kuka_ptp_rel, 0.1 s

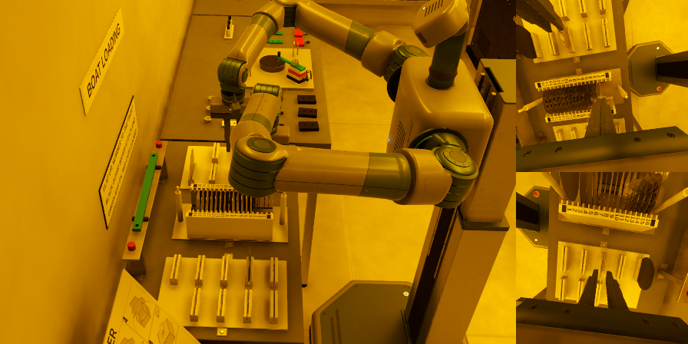R joints 102 41 -108 111 95 -78 -21, 564 -202 125, 0 0 -100, 100 0 0, 19. L joints 103 16 -99 116 97 -81 9, 475 -4 166, 2 0 -100, -100 0 -2, 0. Torso joints 682. Base. Camera 476 1219 1191, 1 -77 -63, -100 -2 2

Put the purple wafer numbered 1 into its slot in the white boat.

R: PTP_REL {A1 -0.03, A2 -0.12, A3 0.01, A4 -0.10, A5 0.00, A6 0.01, A7 0.02}
L: PTP_REL {A1 -0.05, A2 0.20, A3 -0.05, A4 0.11, A5 -0.08, A6 0.01, A7 -0.09}
